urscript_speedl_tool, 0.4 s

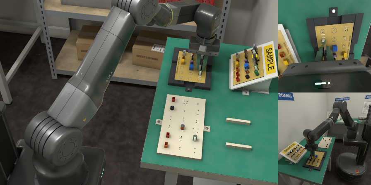R 250 936 1124, 0 100 0, -98 0 18, 11. Base. Camera 960, 1 69 72, 100 -1 0

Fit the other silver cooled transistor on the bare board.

speedl(in_tool([0.000, 0.001, 0.006, 0.01, 0.00, -0.01]), a=5)
rq_move(241)
set_base([0.000, 0.000, 0.000])
